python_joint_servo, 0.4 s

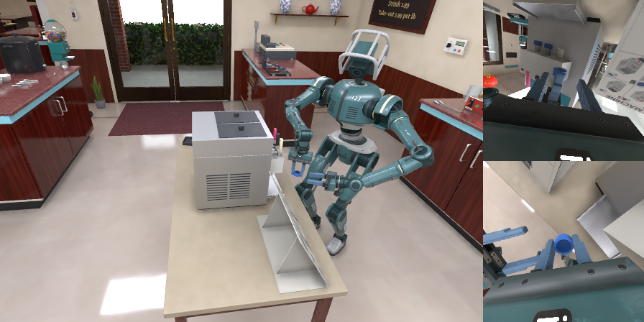R joints 84 -7 -90 51 82 -84 28, 542 76 176, 6 2 -100, 50 -86 1, 34. L joints 67 57 -106 95 -136 -30 23, 511 139 167, 51 -85 -10, 86 51 0, 56. Torso joints 362. Base. Camera 1509 797 944, -55 -66 -52, -78 62 3
right.servo_j([1.459, -0.121, -1.570, 0.885, 1.439, -1.461, 0.483])
right.gripper.move(0.034)
left.servo_j([1.161, 0.996, -1.846, 1.658, -2.378, -0.530, 0.403])
left.gripper.move(0.056)
torso.move(0.362)
base.move(0.000, 0.000, 0.000)

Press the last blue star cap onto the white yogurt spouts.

right.gripper.move(0.001)
left.servo_j([1.147, 0.888, -1.790, 1.625, -2.329, -0.455, 0.359])
